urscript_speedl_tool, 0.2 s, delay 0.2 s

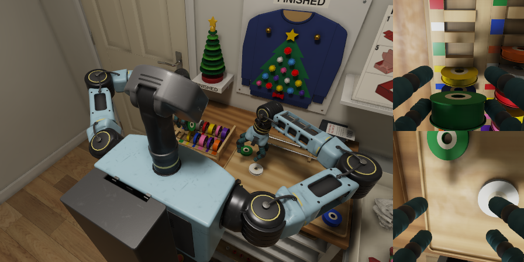R 186 703 657, -19 98 11, 85 22 -47, 56, tips 19 -36 131, 19 36 131, -19 36 131, -19 -36 131. L -74 681 829, 1 100 -1, 48 0 88, 47, tips 19 32 131, 19 -31 131, -19 -35 131, -19 34 131. Base. Camera 802, -3 66 75, 100 4 0

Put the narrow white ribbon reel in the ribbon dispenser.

speedl(in_tool([-0.004, 0.031, 0.034, -0.20, -0.01, -0.01]), a=5) # right
rq_move(127) # right
set_thumb([0.000, 0.000, 0.000]) # right
set_index([0.000, 0.000, 0.000]) # right
set_middle([0.000, 0.000, 0.000]) # right
set_ring([0.000, 0.000, 0.000]) # right
speedl(in_tool([0.025, -0.004, 0.033, 0.00, 0.13, 0.00]), a=5) # left
rq_move(146) # left
set_thumb([0.000, 0.000, 0.000]) # left
set_index([0.000, 0.000, 0.000]) # left
set_middle([0.000, 0.005, -0.005]) # left
set_ring([0.000, -0.006, -0.002]) # left
set_base([0.000, 0.000, 0.00])
